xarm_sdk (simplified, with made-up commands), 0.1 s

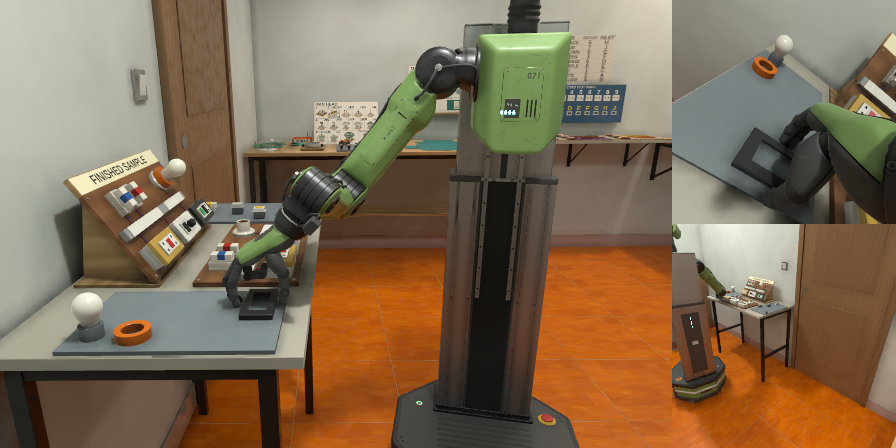R 461 -461 822, -1 0 -100, 21 -98 0, 67, tips 15 6 124, 24 87 126, 7 88 125, -10 40 66. Base. Camera 1215 -147 1200, -94 -21 -28, -22 98 -1
arm.set_servo_cartesian([461.2, -460.8, 822.5, 179.8, 0.6, 11.8])
arm.set_gripper_position(590)
arm.move_thumb(14.7, 5.9, 124.1)
arm.move_index(23.6, 87.2, 125.5)
arm.move_middle(6.6, 87.8, 125.2)
arm.move_ring(-9.8, 39.9, 65.6)
base.move(0.0, 0.0, 0.0)

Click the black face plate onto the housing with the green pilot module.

arm.set_servo_cartesian([461.6, -460.0, 820.3, 179.8, 0.6, 11.8])
arm.set_gripper_position(586)
arm.move_thumb(14.7, 6.2, 124.1)
arm.move_index(23.6, 87.0, 125.5)
arm.move_middle(6.6, 87.7, 125.2)
arm.move_ring(-9.8, 39.9, 65.2)
